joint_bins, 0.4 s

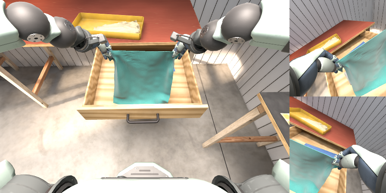R joints 142 33 49 113 45 3 8, 538 -114 1003, 8 37 -92, 98 -20 0, 0, tips 15 38 105, 19 44 106, 4 34 103, -10 39 102. L joints 138 42 54 112 43 -2 -10, 532 128 1005, 0 -37 -93, -100 0 -1, 0, tips 12 -40 104, 19 -43 106, 3 -40 106, -11 -38 102. Torso joints 651. Base. Head 0 58. Camera 123 0 1370, 53 0 -85, 0 -100 0

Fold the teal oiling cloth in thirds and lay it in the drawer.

128 128 128 128 128 128 128 1 128 128 128 128 128 128 128 128 128 128 128 128 129 128 128 130 128 129 129 0 128 128 128 128 128 128 128 128 128 128 128 128 128 128 128 128 128 128
